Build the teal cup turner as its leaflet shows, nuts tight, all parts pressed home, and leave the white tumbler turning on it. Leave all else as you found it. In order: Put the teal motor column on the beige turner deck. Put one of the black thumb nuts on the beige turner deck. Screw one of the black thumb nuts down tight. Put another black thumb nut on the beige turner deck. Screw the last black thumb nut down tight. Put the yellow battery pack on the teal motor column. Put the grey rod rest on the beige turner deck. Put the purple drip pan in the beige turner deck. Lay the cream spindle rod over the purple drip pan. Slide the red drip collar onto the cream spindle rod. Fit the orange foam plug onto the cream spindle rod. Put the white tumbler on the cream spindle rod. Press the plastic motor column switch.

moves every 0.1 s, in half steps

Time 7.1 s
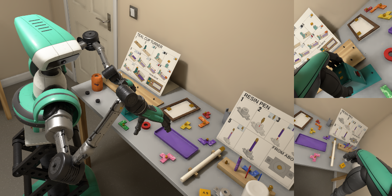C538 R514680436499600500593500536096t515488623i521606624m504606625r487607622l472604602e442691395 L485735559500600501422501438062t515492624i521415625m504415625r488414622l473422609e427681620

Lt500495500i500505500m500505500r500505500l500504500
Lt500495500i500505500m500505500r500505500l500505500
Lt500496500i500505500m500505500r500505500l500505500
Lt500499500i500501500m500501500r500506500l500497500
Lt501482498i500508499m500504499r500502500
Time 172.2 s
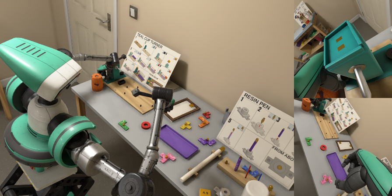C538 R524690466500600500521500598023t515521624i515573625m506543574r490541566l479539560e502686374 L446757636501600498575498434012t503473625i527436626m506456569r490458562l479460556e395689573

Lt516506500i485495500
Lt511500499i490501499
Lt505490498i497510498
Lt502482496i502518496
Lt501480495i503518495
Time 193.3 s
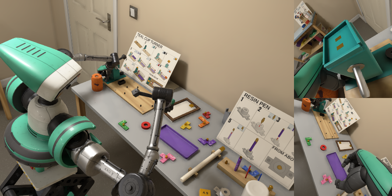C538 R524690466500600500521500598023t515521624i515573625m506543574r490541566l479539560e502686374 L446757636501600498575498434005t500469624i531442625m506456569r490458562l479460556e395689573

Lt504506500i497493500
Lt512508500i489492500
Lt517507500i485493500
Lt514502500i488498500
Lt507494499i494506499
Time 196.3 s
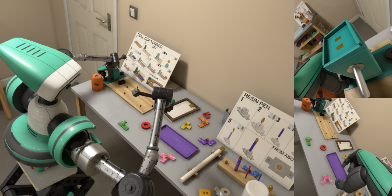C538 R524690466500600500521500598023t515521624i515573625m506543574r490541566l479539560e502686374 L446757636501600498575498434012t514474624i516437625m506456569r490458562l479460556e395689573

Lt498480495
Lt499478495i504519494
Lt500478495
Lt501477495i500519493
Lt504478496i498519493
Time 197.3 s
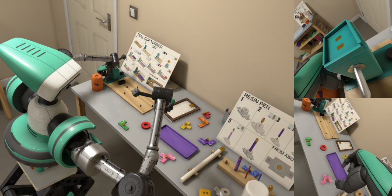C538 R524690466500600500521500598023t515521624i515573625m506543574r490541566l479539560e502686374 L446757636501600498575498434007t498470624i532440625m506456569r490458562l479460556e395689573

Lt513508500i487492500
Lt516507500i484494500
Lt512502499i489499499
Lt507492498i496508498
Lt502483496i501517496
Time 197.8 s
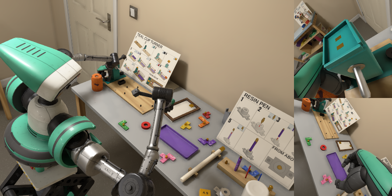C538 R524690466500600500521500598023t515521624i515573625m506543574r490541566l479539560e502686374 L446757636501600498575498434015t517476624i515435625m506456569r490458562l479460556e395689573

Lt501480495i502519495
Lt497482496i503518495
hold
Lt496481495i504518494
Lt497480495i504518494
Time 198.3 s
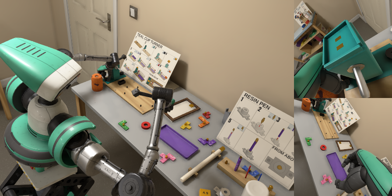C538 R524690466500600500521500598023t515521624i515573625m506543574r490541566l479539560e502686374 L446757636501600498575498434012t513474624i517438625m506456569r490458562l479460556e395689573

Lt498479495i504518494
Lt500478495i503519493
Lt501478496i501519494
Lt503478496i498519494
Lt505479496i496518494
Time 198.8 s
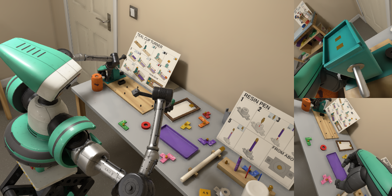C538 R524690466500600500521500598023t515521624i515573625m506543574r490541566l479539560e502686374 L446757636501600498575498434006t504469624i526441626m506456569r490458562l479460556e395689573

Lt496498500i504501500
Lt495501500i506499500
Lt497502500i504497500
Lt502505500i498494500
Lt510508500i490492500
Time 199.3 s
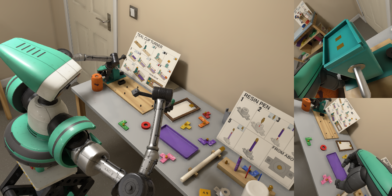C538 R524690466500600500521500598023t515521624i515573625m506543574r490541566l479539560e502686374 L446757636501600498575498434008t500470624i531439626m506456569r490458562l479460556e395689573

Lt516508500i485493500
Lt515504499i487497499
Lt509496499i493504499
L500500500t503487497i499513497
Lt501481496i502519496
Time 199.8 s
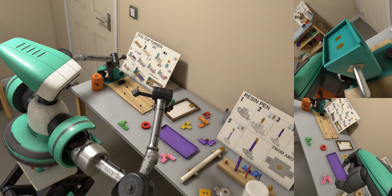C538 R524690466500600500521500598023t515521624i515573625m506543574r490541566l479539560e502686374 L446757636501600498575498434014t517475624i515436625m506456569r490458562l479460556e395689573

Lt497481496i503518495
Li503518494
Lt497481495i504518493
Lt498480494
Lt498479494i504519493
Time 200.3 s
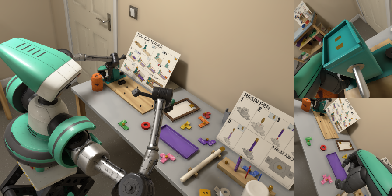C538 R524690466500600500521500598023t515521624i515573625m506543574r490541566l479539560e502686374 L446757636501600498575498434012t512474624i518437625m506456569r490458562l479460556e395689573

Lt499478495
Lt500477496i502519494
Li500520494
Lt503477496
Lt496496500i503503500
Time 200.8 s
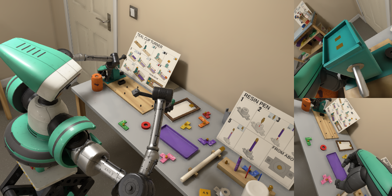C538 R524690466500600500521500598023t515521624i515573625m506543574r490541566l479539560e502686374 L446757636501600498575498434004t503468624i529442626m506456569r490458562l479460556e395689573

Lt496500500i504499500
Lt497502500i504498500
Lt500504499i500496499
Lt507507500i493492500
Lt514508500i486491500
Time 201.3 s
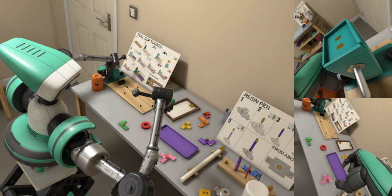C538 R524690466500600500521500598023t515521624i515573625m506543574r490541566l479539560e502686374 L446757636501600498575498434010t501472624i530438625m506456569r490458562l479460556e395689573

Lt516506500i485494500
Lt511500499i490501499
Lt505490498i497510498
Lt502483496i502518496
Lt501481495i503519495
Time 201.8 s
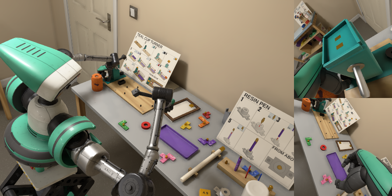C538 R524690466500600500521500598023t515521624i515573625m506543574r490541566l479539560e502686374 L446757636501600498575498434012t517474624i515437625m506456569r490458562l479460556e395689573

Lt497482496
hold
Lt497481495i504518494
Lt497480495
Lt498479495i504519493
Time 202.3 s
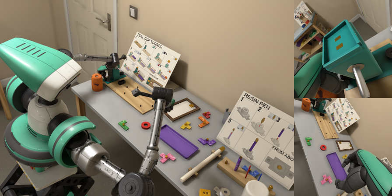C538 R524690466500600500521500598023t515521624i515573625m506543574r490541566l479539560e502686374 L446757636501600498575498434011t512473624i519438626m506456569r490458562l479460556e395689573

Lt499478495i502519493
Lt501478496i501519494
Lt503478496i498519494
Lt504478496i496519494
Lt495498499i504501499
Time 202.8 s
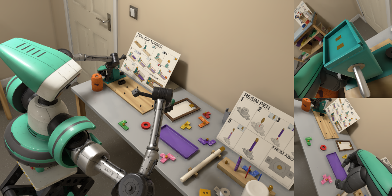C538 R524690466500600500521500598023t515521624i515573625m506543574r490541566l479539560e502686374 L446757636501600498576498434006t505470625i528442626m506456569r490458562l479460556e395689573

Lt493500499i505499499
Lt496502499i503497499
Lt503506500i497493500
Lt511508500i489492500
Lt516507500i484493500
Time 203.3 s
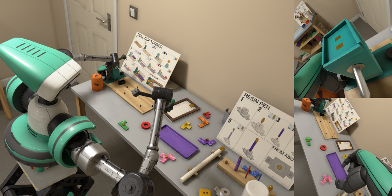C538 R524690466500600500521500598023t515521624i515573625m506543574r490541566l479539560e502686374 L446757636501600498575498434011t502473624i530437625m506456569r490458562l479460556e395689573

Lt513502500i487498500
Lt507494499i494506499
Lt503485497i501515497
Lt501480495i503519495
Lt497482496i503518495
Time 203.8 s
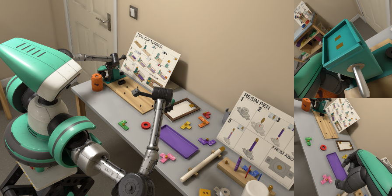C538 R524690466500600500521500598023t515521624i515573625m506543574r490541566l479539560e502686374 L446757636501600498575498434012t516474624i516437625m506456569r490458562l479460556e395689573

Lt497482495
Lt497481495i503518494
Lt498480495i504518494
Lt497479495i504519493
Lt497478495i503519493
Lt497477495i501520493
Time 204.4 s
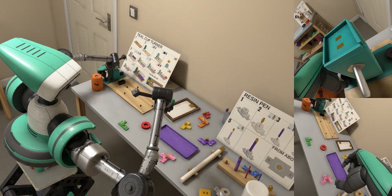C538 R524690466500600500521500598023t515521624i515573625m506543574r490541566l479539560e502686374 L446757636501600498576498435011t513473625i522438626m506456569r490458562l479460556e395689573

Lt498477495
Li498520493
Lt502483497i498515495
Lt496490498i501507498
Lt490497499i503498500
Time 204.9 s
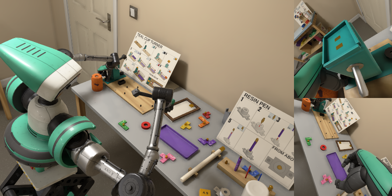C538 R524690466500600500521500598023t515521624i515573625m506543574r490541566l479539560e502686374 L446757636501600498575498434006t508471626i530443625m506456569r490458562l479460556e395689573

Lt491499498i503496500
Lt497503499i498493501
Lt508507499i492492500
Lt514508500i486493500
Lt501500500i499500500
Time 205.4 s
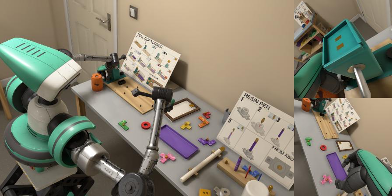C538 R524690466500600500521500598023t515521624i515573625m506543574r490541566l479539560e502686374 L446757636501600498575498434015t508475624i524434625m506456569r490458562l479460556e395689573

Lt499499501i500499501m500500501
Lt505500500i495497500m500501505r500501503l500501502
Lr500502504l500502503
Li494497500
Lt503497500i497503500l500500502
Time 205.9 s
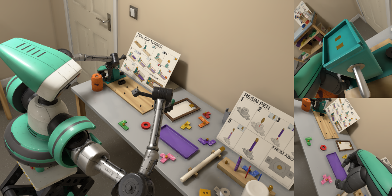C538 R524690466500600500521500598023t515521624i515573625m506543574r490541566l479539560e502686374 L446757636501600498575498434018t514477624i517430626m506457574r490460566l478461559e395689573

L502500498500502500500t501498500i498504500m500500501
L502502496t501499500i499506500
Li500506500r500499500
Lt501493498i501507498
Lt502475493i503523491m500500498r500499498l501500498
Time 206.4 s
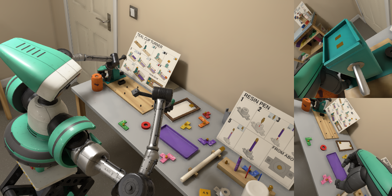C538 R524690466500600500521500598023t515521624i515573625m506543574r490541566l479539560e502686374 L446757636501600499575499434013t515475624i515435626m506457574r490460566l478461560e395689573

Lt504461483i507537480m500500497r500500497
L500500498500506500500t505456478i509542475m500500497l501500497
L500500498500518500500t505456477m500500497r500500497
L500500500498526498500t504457478m500500497r500500497l501500497
L500500500498530498500i509543474m500500497
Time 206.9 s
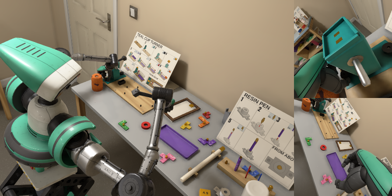C538 R524690466500600500521500598023t515521624i515573625m506543574r490541566l479539560e502686374 L446757635500600498568499426009t518470624i515435625m507456570r491460562l479461556e391688574

L500500502500530500500t502459479m500500497r500500497l500500498
L502500502500532500500t501459479m500500497l500500498
L502500502500532498500
L504500502500532498500m500500497r499499498l500499498
L506500504498532498500
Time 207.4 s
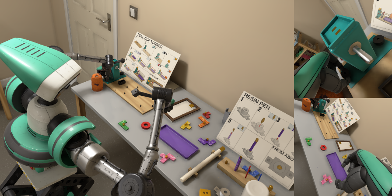C538 R523690466500600500521500598023t515521624i515573625m506543574r490541566l479539560e502686374 L445757635500600498546499411008t519470624i515436625m507456566r490460558l479460553e383687576

L508500505498532498500e474488502
L508500505500526498500t499459479i509542476m500499498r500499498l500499499
hold
L510500503500506498500
Lt497460479r500498499l500499499
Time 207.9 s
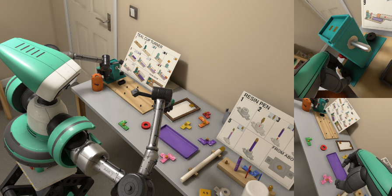C538 R523690466500600500521500598023t515521624i515573625m506543574r490541566l479539560e502686374 L445757635499600498531498405009t521469624i515436625m507455563r490458556l478459551e379685576

hold
L502502502500500500500
Lt496460479i509543475
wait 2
L500500502500500500500
Lt496460479
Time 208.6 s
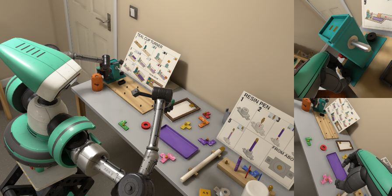C538 R523690466500600500521500598023t515521624i515573625m506543574r490541566l479539560e502686374 L445757635499600498532499405008t520469624i515436625m507455563r490457555l478458551e378685576

Lt496460479i509544474
hold
L500500500500500500500
hold
Lt496461479
hold
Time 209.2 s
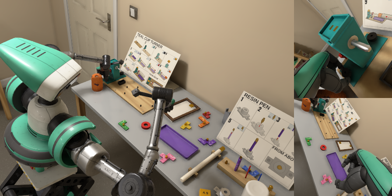C538 R524690466500600500521500598023t515521624i515573625m506543574r490541566l479539560e502686374 L445757635499600498533499406008t518469623i515436625m507455563r490457555l478458551e378685576

Lt496465483i507539479
Lt497485495i503518494
Lt501500500i500499500
Lt500501500
Lt499501500i500498500
Lt499501500i500498500
Lt499504500i500496500m500500501
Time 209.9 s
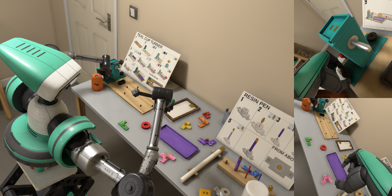C538 R524690466500600500521500598023t515521624i515573625m506543574r490541566l479539560e502686374 L445757635499600498533499405013t519472624i515433625m507455563r490457555l478458551e378685576

Lt497508500i500492500m500501505r500501502l500501501
Lt497506500i500491500m500501506r500502506l501502505
Li500492500m499500506r500502504l500502504
Lm499500506r500502507l501502506
L504500502500496498500i500497501m500500505
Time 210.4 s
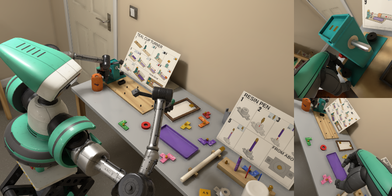C538 R524690466500600500521500598023t515521624i515573625m506543574r490541566l479539560e502686374 L445757635499600498533499405024t516479624i515423625m506456572r490460563l478461557e378685576

L510500505500486498500t499500500r500500504l501500504
L510500503500470498500i500500501r500500502l500500502
L506500500500456500500m500500501
L502502500500450500500i501501500
L500502500500450500500i501502500
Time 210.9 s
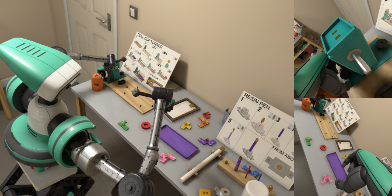C538 R524690466500600500521500598023t515521624i515573625m506543574r490541566l479539560e502686374 L446757635501600499561498421024t515479624i516423626m506456574r490460566l479461559e387687575

L498502500500458500500i500502500
L498500500498470502500i500502500
L498500500498484502500i499502500
L500500500500494500500
hold
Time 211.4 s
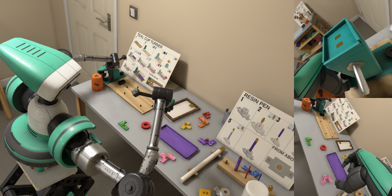C538 R524690466500600500521500598023t515521624i515573625m506543574r490541566l479539560e502686374 L446757635501600498575498434023t515479624i515426626m506456574r490460566l479461559e395690573

hold
Li500503500
Lt500497501i500506500
Li500506500
Lt500496500i500507499
Lt500494500i500507500
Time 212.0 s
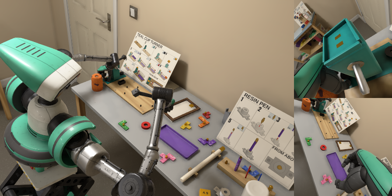C538 R524690466500600500521500598023t515521624i515573625m506543574r490541566l479539560e502686374 L446757635501600498575498434016t515475625i515433625m506456574r490460566l479461559e394690573

Li500506500
Lt500495500i500501500
Lt501487496i502514496m500500499l500500499
Lt503470488i506530487m500500497r500500497l501499498
Lt505457477i509543475l501499497
Lt505457477m500500497r500500497
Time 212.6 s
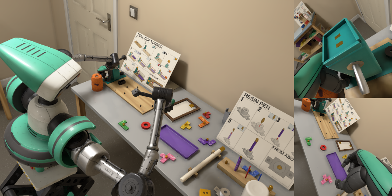C538 R524690466500600500521500598023t515521624i515573625m506543574r490541566l479539560e502686374 L446757635501600498575498434009t516471624i515436625m507456572r490460563l479460557e394690573

L500500500t505457477i509543475m500500497r500500497l500500498
Lm500500497r500500497l500500498
Lm500500497r500500497l500500498
hold
Li510544474m500500497r500499497l500499498
L498500502500510500500
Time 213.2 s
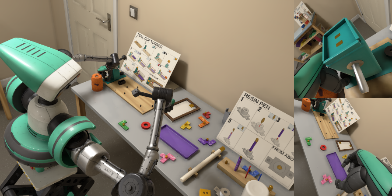C538 R524690466500600500521500598023t515521624i515573625m506543574r490541566l479539560e502686374 L446757635501600498575498434009t516470624i515435625m507456567r491460559l479460554e395690573

L498500502498522500500m500500497l500499498e477486506
L498500502498530498500m500500497r499499499l500499498
L498500502500530498500
L500500502500530500500
L500500504500532500500t500459478i510544474m500499499r500499499
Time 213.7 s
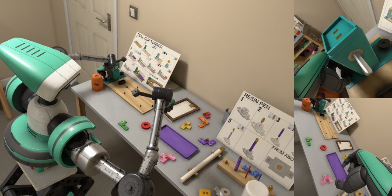C538 R523690466500600500521500598023t515521624i515573625m506543574r490541566l479539560e502686374 L446757635500600498558499419009t521469624i515435625m507456563r490458557l478458551e388687575

L502500504500532498500
L502500504500532498500t497459478r500499499
L504500504498532498500
L504500504498532498500t494459478
L506500502500524498500
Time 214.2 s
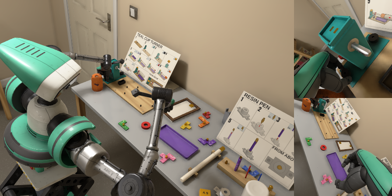C538 R523690466500600500521500598023t515521624i515573625m506543574r490541566l479539560e502686374 L445757635499600497535498406009t521469624i515436625m507455562r490457556l478458551e380686576

L508500505
hold
hold
L502502502500500500500t497459478i509543474
hold
hold
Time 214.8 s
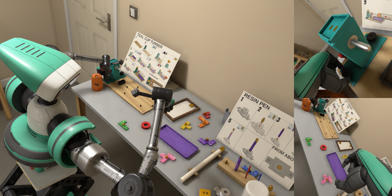C538 R523690466500600500521500598023t515521624i515573625m506543574r490541566l479539560e502686374 L445757635499600498532499405008t519469624i515436625m507455562r490457556l478458551e378686577

hold
Lt498470487i506533485
Lt499491497i502510497
Lt500501500i500499500
Lt500501500i500498500
Lt500501500i500498500
Lt499501500i500498500
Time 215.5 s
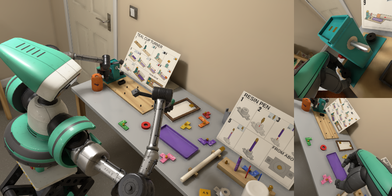C538 R524690466500600500521500598023t515521624i515573625m506543574r490541566l479539560e502686374 L445757635499600498531499405013t519473624i515433625m507455562r490457556l478458551e378686577

Lt499507499i500494500m500501502r500501502l500501501
Lt497508500i500491501m500501506r500501504l500501504
Lt497506500i500491501m499500507l500501503
Lt497501501i500492501m499500506r500501506l501501505
L500502500500498500500i501493500m500500506l500500503
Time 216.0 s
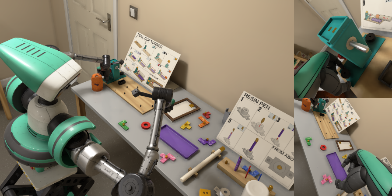C538 R524690466500600500521500598023t515521624i515573625m506543574r490541566l479539560e502686374 L445757635499600498531499405024t515480624i515425625m506456570r490459562l478460556e378686577

L504502502500490498500r500501505l500500503
L506500502500478498500i500496500m500500503r500500502
L506500500500464500500i500498501r500500502l500500501
L502500500502454502500i499500501l501500501
L500500500502450502500i499502500
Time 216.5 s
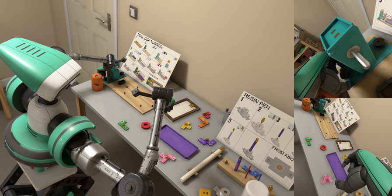C538 R524690466500600500521500598023t515521624i515573625m506543574r490541566l479539560e502686374 L446757635500600499556499417025t515479625i515421626m506456574r490460566l478460558e385688576

L500500500502454500500
L500500500502464500500i500503500l500501501
L500500498500474500500i500503500
L500500498500486500500i500503500
hold
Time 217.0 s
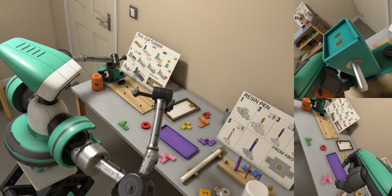C538 R524690466500600500521500598023t515521624i515573625m506543574r490541566l479539560e502686374 L447757635500600500575500434024t515479625i515424626m506456574r490460566l478461559e394690574

Li500503500
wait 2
Li500502499
Rt500498500i500502500m500500501
Rt500491501i501511502m499501513
Rt500480501i503521501m498517536
Rt500473499i506523500m498541547 Li500501501
Rt500477498i505519498m500554534
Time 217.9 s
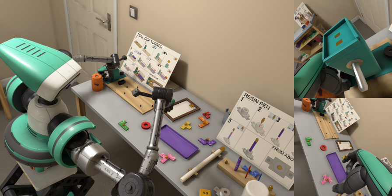C538 R524690466500600500521500598049t515507626i517590627m505550602r490541566l479539560e502686374 L446757635500600500575500433022t515479625i515427625m506456574r490460566l478461559e394690574

Ri505512498m502543515 Li500501500
Rm502526501
Rt500498499m501511499
hold
Rt500499500
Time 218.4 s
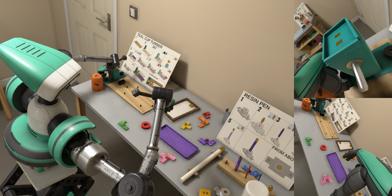C538 R524690466500600500521500598096t515487623i523606624m506606625r490541566l479539560e502686374 L446757635500600500575500433022t515479625i515428625m506456574r490460566l478461559e394690574

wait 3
R502502498t500501500i500499501m500499500 L498496500t500501499i500499500
R515514487t500506501i500490501m500493500 L500478500
R532528472t500511501i500484501m500488500 L500454500t500501500e496476502
R552544456500498500500t500515501m500487500 L500436500e494462500
R565556443t500513500i501489500m500488500 L500428498500502500500e492466501
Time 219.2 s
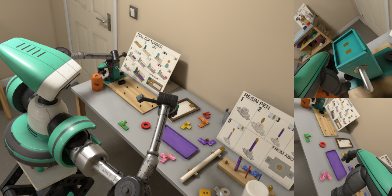C538 R530695462500600500521500598079t515499624i523591625m506594625r490541566l479539560e499688370 L446750635500600500575500433023t515480624i515427625m506456574r490460566l478461559e393686574

R571564437500498500500t500511500i501494500m500489500 L498424494500508500500e480462502
R573566440500498500500i500495500m500495500 L495424486500518500500
R575566440t500503500i500499500m501500500 L486432471500534500500
R573566440500498500500t500508500i500496500m500498500r500500499l500500499 L479444456498550500500
R573564438500498498500t500501500i500499500r500500501l501500500 L476452448498558500500
